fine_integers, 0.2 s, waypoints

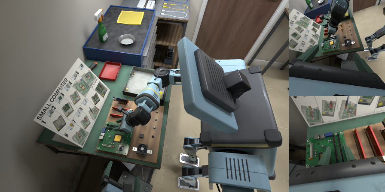R 599 56 68, 67 2 -74, 2 -100 -1, 39. L 472 316 247, 14 -80 -58, -87 18 -46, 110. Base. Camera 374 424 911, 11 -57 -81, -98 -20 0
59887,5615,6788,-29172,-262,-11303,3923,47156,31620,24662,13650,-21201,11923,11000,0,0,0

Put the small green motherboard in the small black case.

59896,5600,4098,-29162,-324,-11377,3923,47148,31625,24665,13798,-21116,12006,11000,25,58,-2
